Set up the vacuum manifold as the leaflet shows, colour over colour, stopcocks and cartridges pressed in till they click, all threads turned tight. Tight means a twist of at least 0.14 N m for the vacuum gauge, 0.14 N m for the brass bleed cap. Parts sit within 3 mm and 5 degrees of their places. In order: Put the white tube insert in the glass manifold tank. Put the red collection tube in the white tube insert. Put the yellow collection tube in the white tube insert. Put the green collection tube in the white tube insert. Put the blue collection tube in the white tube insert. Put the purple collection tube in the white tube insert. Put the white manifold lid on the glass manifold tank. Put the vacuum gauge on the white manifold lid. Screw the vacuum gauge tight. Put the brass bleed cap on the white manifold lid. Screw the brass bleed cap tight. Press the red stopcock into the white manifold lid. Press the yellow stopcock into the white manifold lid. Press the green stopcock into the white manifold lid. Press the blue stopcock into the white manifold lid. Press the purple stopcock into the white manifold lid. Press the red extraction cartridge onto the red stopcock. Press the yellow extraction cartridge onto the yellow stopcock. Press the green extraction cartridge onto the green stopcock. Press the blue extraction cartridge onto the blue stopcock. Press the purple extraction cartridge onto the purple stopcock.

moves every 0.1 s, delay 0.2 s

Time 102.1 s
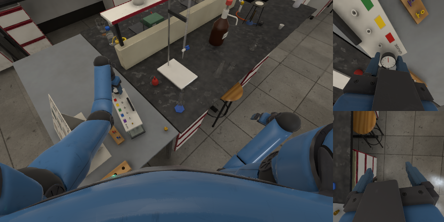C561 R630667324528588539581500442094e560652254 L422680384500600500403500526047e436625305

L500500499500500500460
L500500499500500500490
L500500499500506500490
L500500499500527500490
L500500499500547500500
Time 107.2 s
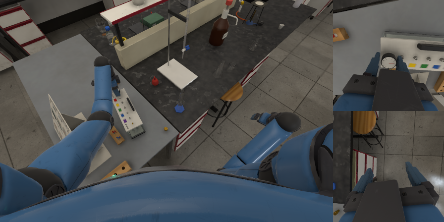C561 R630667324528588539581500442094e560652254 L422681384500600500549500413047e436626305

L500500500500446500500
L500500500500446500500
L500500500500447500500
L500500500500447500500
L500499500500447500500
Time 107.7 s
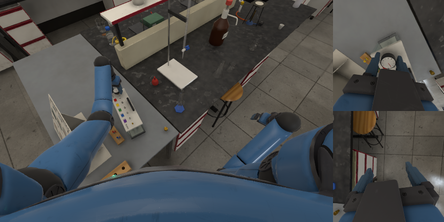C561 R630667324528588539581500442094e560652254 L422680384500600500599500487047e436626305

L500499500500447500500
L500500499500447500500
L500500499500447500500
L500500500501447500500
L500499500501447500500
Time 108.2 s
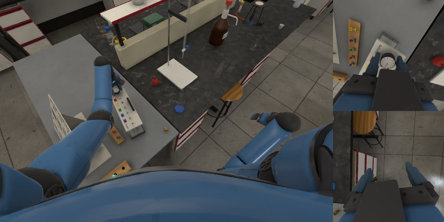C561 R630667324528588539581500442094e560652254 L422680384500600499554501584047e436625306

L500500500500447500500
L500500500500447500500
L500499500500447500500
L500499500500447500500
L500500500500446500500
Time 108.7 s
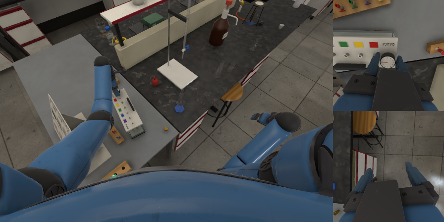C561 R630667324528588539581500442094e560652254 L422680384500600500456500590047e436625305

L500500499501447500500
L500500499501452500500
L500500500500472500500
L500500500500491500500
L500499500
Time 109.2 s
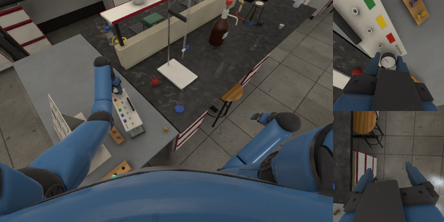C561 R630667324528588539581500442094e560652254 L422680384500600500402500517047e436626305

hold
L500500500500501500460
L500500500500500500460
L500499500500500500460
hold
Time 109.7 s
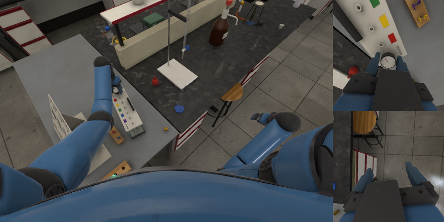C561 R630667324528588539581500442094e560652254 L422681384500600500401500515047e436626305

hold
hold
L500500500500500500460
hold
L500500500500505500500
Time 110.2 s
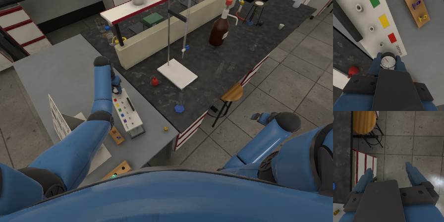C561 R630667324528588539581500442094e560652254 L422680384500600500401500515038e436626305

L500500500500525500500
L500500500500544500500
L500500500500552500500
L499500500500553500500
L499500500500553500500
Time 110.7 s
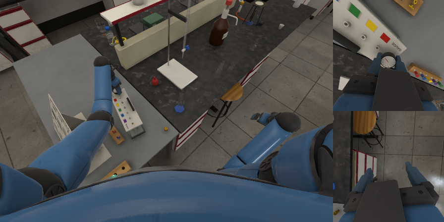C561 R630667324528588539581500442094e560652254 L422680384500600500418500557038e436626305

L499500500500553500500
L500500500500554500500
L500500500500554500500
L500500500500553500500
L500500500500553500500
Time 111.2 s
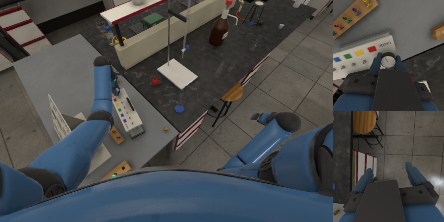C561 R630667324528588539581500442094e560652254 L422680384500600500507500600038e436625305

L500500500500553500500
L500500501500554500500
L500500501500554500500
L500500500500553500500
L500500500500553500500
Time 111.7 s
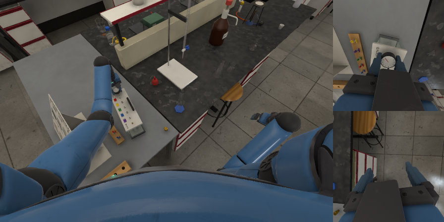C561 R630667324528588539581500442094e560652254 L422680384500600500589500545038e436625306

L500500501500554500500
L501500501500554500500
L501500501500553500500
L501500500500553500500
L501500500500553500500
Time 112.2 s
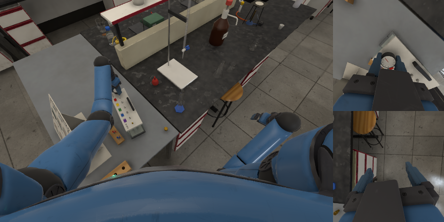C561 R630667324528588539581500442094e560652254 L422680384500600500590500456038e436625306

L502500500500553500500
L502500500500554500500
L502500500500554500500
L502500500500553500500
L502500500500553500500
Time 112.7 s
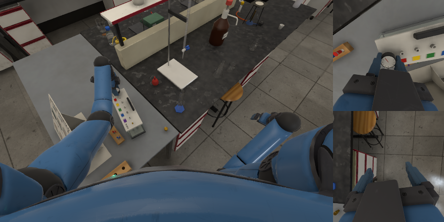C561 R630667324528588539581500442094e561652254 L422681384500600500498500400038e436625305

L502500499500554500500
L502500499500553500500
L501500499500548500500
L501500500500528500500
L501500500500509500500
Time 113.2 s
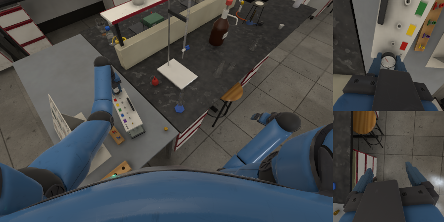C561 R630667324528588539581500442094e561652254 L422681384500600500414500449038e436626305

hold
hold
L501500499500500500510
L501500499500500500509
hold
hold
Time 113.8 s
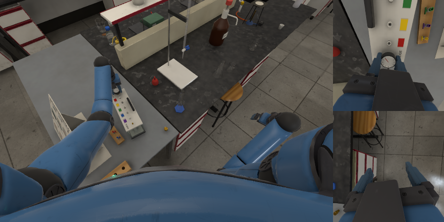C561 R630667324528588539581500442094e560652254 L422681384500600500407500464038e436626305

L500500500
hold
L499499500500495500500
L499499500500475500500
L500500500500455500500
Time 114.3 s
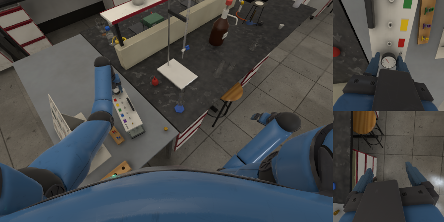C561 R630667324528588539581500442094e560652254 L422681384500600500407500463047e436626305

L500500500500448500500
L500499500500447500500
L500499500500447500500
L500500500500447500500
L500500499500447500500
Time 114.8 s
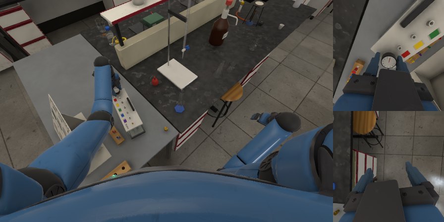C561 R630667324528588539581500442094e560652254 L422681384500600500469500405047e436626305

L500500499500447500500
L500500500500447500500
L500499500500447500500
L500499500500447500500
L500500500500446500500
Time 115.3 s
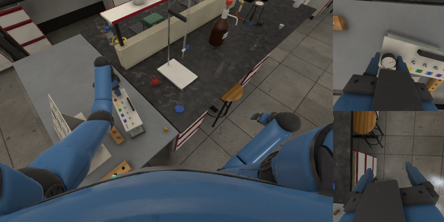C561 R630667324528588539581500442094e560652254 L422681384500600500565500424047e436626305

L500500500500446500500
L500500500500447500500
L500499499500448500500
L500499499500447500500
L500500500500447500500
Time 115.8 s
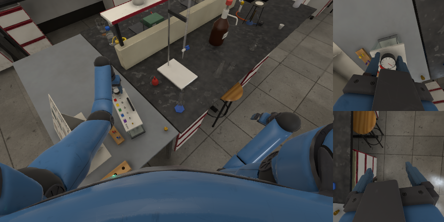C561 R630667324528588539581500442094e560652254 L422681384500600500599500517047e436625305

L500500500500447500500
L500500500500446500500
L500500500500446500500
L500499500500447500500
L500499500500447500500
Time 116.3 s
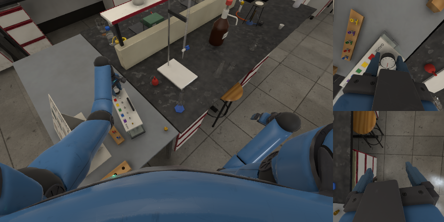C561 R630667324528588539581500442094e560652254 L422681384500600499546501589047e436625306

L500500500501447500500
L500500499501447500500
L500500499500447500500
L500500500500447500500
L500500500500447500500
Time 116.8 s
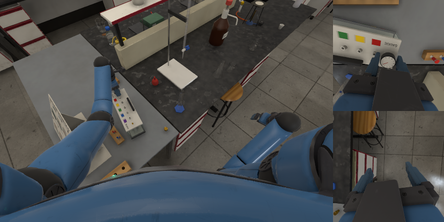C561 R630667324528588539581500442094e560652254 L422681384500600500448500585047e436626305

L500499500500452500500
L500499500500472500500
L500500500500491500500
hold
hold
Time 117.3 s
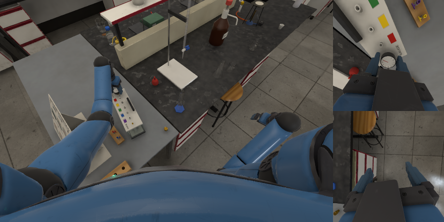C561 R630667324528588539581500442094e560652254 L422681384500600500401500516047e436626305

L500499500500500500460
L500499500500500500460
L500499500500500500460
L500500500500500500460
L500500500500505500500
L500500500500525500500
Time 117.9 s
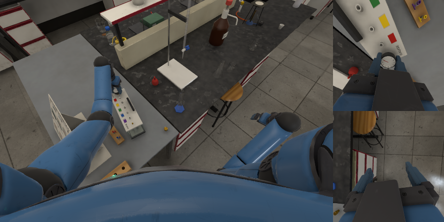C561 R630667324528588539581500442094e560652254 L422681384500600500401500515038e436626305

L500500500500545500500
L500500500500552500500
L499500500500553500500
L499500500500553500500
L499500500500553500500
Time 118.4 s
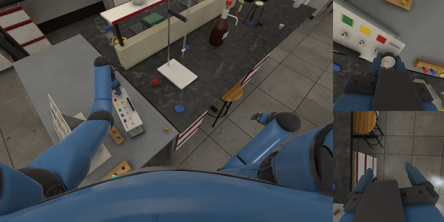C561 R630667324528588539581500442094e560652254 L422681384500600500432500573038e436625305

L500500500500553500500
L500500500500553500500
L500500500500554500500
L500500500500550500500
L500500500500536500500
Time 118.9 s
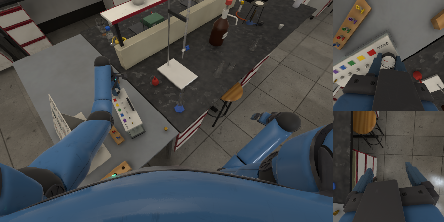C561 R630667324528588539581500442094e560652254 L422681384500600500528500596038e436625305

L500500500500524500500
L500500500500519500500
L500500500500517500500
L500500501500517500500
L500500501500521500500
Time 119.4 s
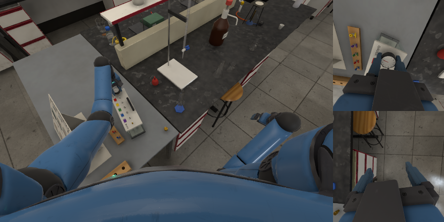C561 R630667324528588539581500442094e560652254 L422681384500600500576500565038e436626305

L500500500500534500500
L500500500500547500500
L500500500500552500500
L500500501500553500500
L501500501500553500500
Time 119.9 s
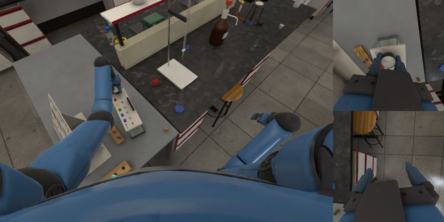C561 R630667324528588539581500442094e560652254 L422681384500600500600500506038e436626305

L501500501500554500500
L501500500500554500500
L501500500500553500500
L502500500500553500500
L502500500500553500500
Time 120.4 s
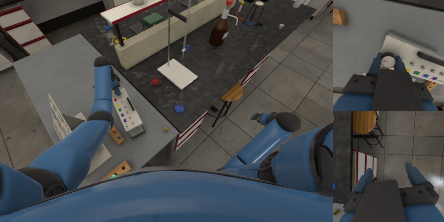C561 R630667324528588539581500442094e561652254 L422681384500600500564500424038e436626305

L502500500500554500500
L502500500500553500500
L502500499500553500500
L502500499500550500500
L501500500500537500500
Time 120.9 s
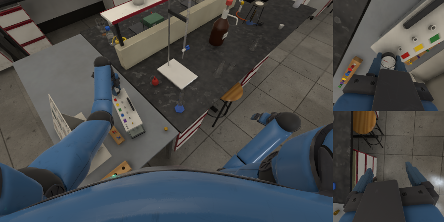C561 R630667324528588539581500442094e561652254 L422681384500600500459500409038e436625305

L501500500500524500500
L501500500500518500500
L501500499500517500500
L501500499500518500500
L501500500500516500500
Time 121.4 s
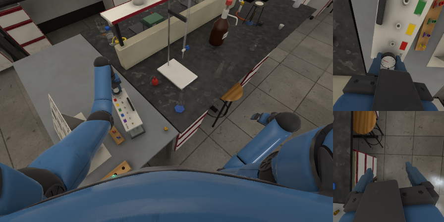C561 R630667324528588539581500442094e560652254 L422681384500600500416500447038e436625305

L501500500500509500500
hold
hold
L500500500500500500510
L500500500500500500509
hold
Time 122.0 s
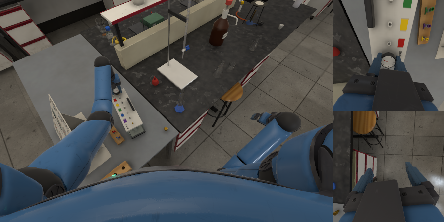C561 R630667324528588539581500442094e560652254 L422681384500600500407500463038e436626305

hold
L500499500500494500500
L500499499500473500500
L500499499500453500500
L500500500500445500500
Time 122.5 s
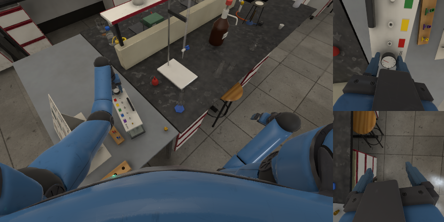C561 R630667324528588539581500442094e560652254 L422681384500600500407500462047e436625305

L500500500500444500500
L500500500500443500500
L500500500500444500500
L500500500500444500500
L500499500500443500500
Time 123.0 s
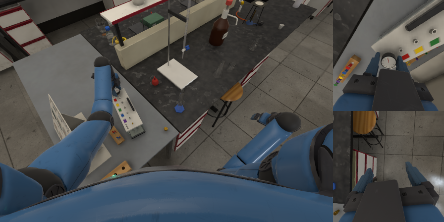C561 R630667324528588539581500442094e560652254 L422681384500600500485500401047e436626305

L500499499500443500500
L500499499500444500500
L500500500500444500500
L500500500500449500500
L500500500500470500500
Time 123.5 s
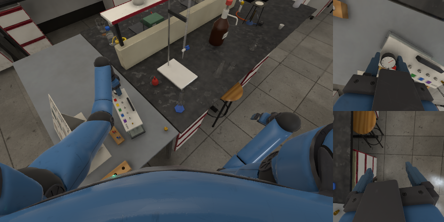C561 R630667324528588539581500442094e560652254 L422681384500600500581500441047e436626305

hold
L500500500500499500500
hold
hold
L500499500500500500460
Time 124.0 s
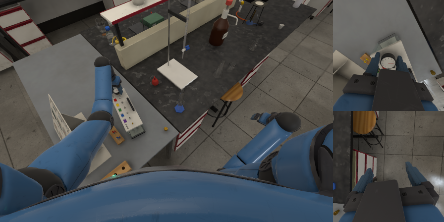C561 R630667324528588539581500442094e560652254 L422681384500600500599500486047e436626305

L500499500500500500460
L500500499500500500460
hold
L500500500500500500460
L500499500500500500490
L500499500500505500490
L500499500500520500490
L500500500500535500500
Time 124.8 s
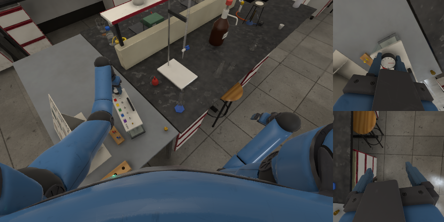C561 R630667324528588539581500442094e560652254 L422681384500600500599500486038e436626305

L500500500500542500500
L499499500500543500500
L499500500500543500500
L500500500500542500500
L500500500500542500500
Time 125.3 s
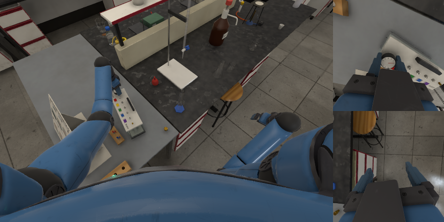C561 R630667324528588539581500442094e560652254 L422681384500600500572500430038e436626305

L500500500500541500500
L500500500500535500500
L500499500500529500500
L500499500500527500500
L500499500500526500500
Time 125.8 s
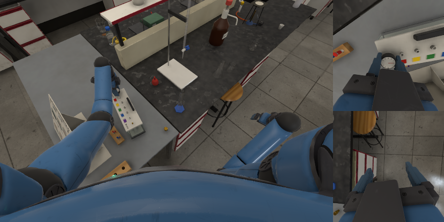C561 R630667324528588539581500442094e560652254 L422681384500600500503500400038e436626305

L500499500500526500500
L500499500500524500500
L500499500500515500500
L500500500500506500500
hold
